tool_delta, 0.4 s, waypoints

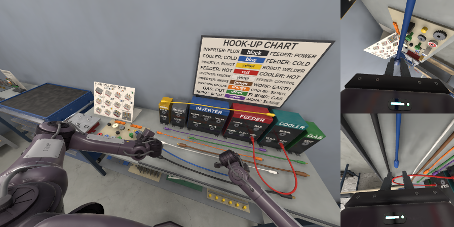R 406 661 239, 65 75 -8, 18 -5 98, 29. L -196 553 443, -59 37 72, -51 51 -69, 16. Base. Camera 1609, 0 66 75, 100 0 0

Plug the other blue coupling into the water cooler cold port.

R511501552512498504495 L500500500500500500484 B500500500
